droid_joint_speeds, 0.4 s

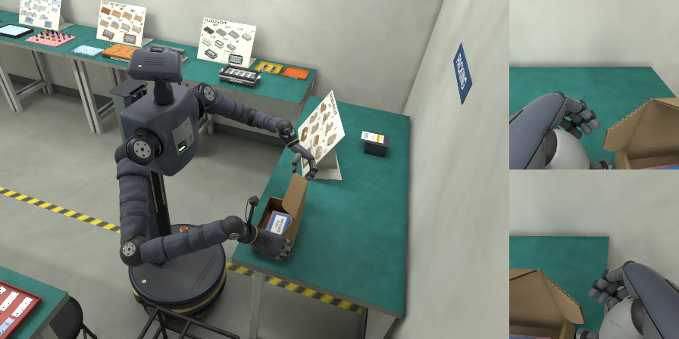R joints 43 50 -36 101 65 -56 53, 609 -197 976, 7 64 -77, 99 -11 0, 41, tips 15 19 124, 21 75 125, 4 75 125, -13 75 121, -27 77 109. L joints 36 46 -32 114 46 -64 72, 579 163 976, 17 -62 -77, -97 -25 0, 41, tips 15 -19 124, 21 -75 126, 4 -75 126, -12 -76 122, -28 -78 109. Torso joints 680. Base. Camera 800 -969 1956, -28 71 -65, 92 40 5

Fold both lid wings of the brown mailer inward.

[0.38, -0.50, 0.00, -1.11, 0.89, -0.23, -1.41, 0.46, 0.000, -0.009, 0.000, 0.000, 0.010, 0.000, 0.000, 0.009, 0.000, 0.000, 0.009, 0.000, 0.000, 0.006, 0.002, 0.35, -0.24, -0.08, -0.94, 1.03, 0.28, -1.31, 0.46, 0.000, 0.009, 0.000, 0.000, -0.009, 0.000, 0.000, -0.010, 0.000, 0.000, -0.009, 0.000, 0.000, -0.009, 0.000, 0.000, 0.000, 0.000, 0.000]
